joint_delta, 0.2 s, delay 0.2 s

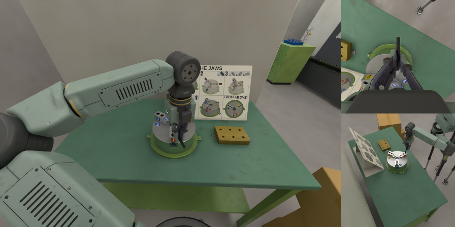R joints -81 112 64 124 57 97 -87, 557 66 171, 0 0 -100, -59 80 0, 7. Torso joints 607. Base. Camera 240 20 528, 76 18 -63, 23 -97 0

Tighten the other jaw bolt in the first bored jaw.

R500499503502500499499510 B500500500
